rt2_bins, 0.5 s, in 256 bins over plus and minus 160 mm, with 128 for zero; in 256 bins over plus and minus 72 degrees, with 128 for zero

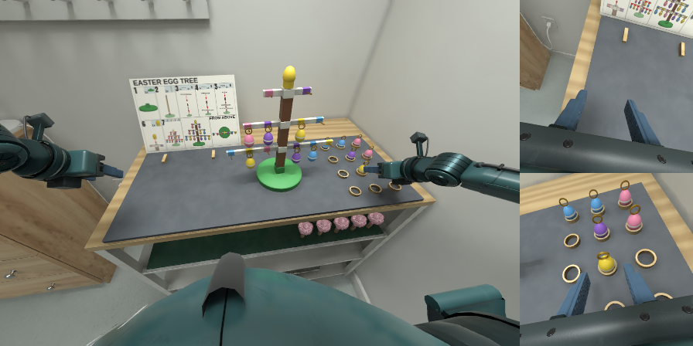R 485 -466 937, 75 1 -66, 1 -100 0, 51. L 478 339 1026, 57 0 -82, -1 -100 0, 56. Base. Camera 110 -12 1340, 71 -10 -70, -14 -99 0

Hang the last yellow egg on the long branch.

0 155 129 104 128 128 126 138 128 128 128 128 128 128 125 128 128 128
